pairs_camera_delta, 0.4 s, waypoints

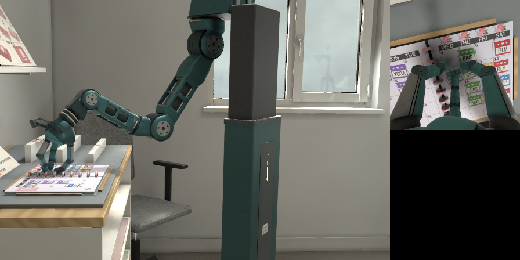R -448 118 1483, -30 93 20, 60 2 80, 22, tips 0 -21 152, 17 10 152, -15 9 150. Base. Camera 1205, 2 -99 -12

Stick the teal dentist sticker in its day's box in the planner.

position x=+0 y=-4 z=+4 rotation rx=+0.1 ry=+0.1 rz=-0.2 grip=+5 thumb thumb_x=+0 thumb_y=+0 thumb_z=+0 index index_x=+0 index_y=+0 index_z=+0 middle middle_x=-5 middle_y=+3 middle_z=+4 | base forward=+0 left=+0 turn_left=+0.0
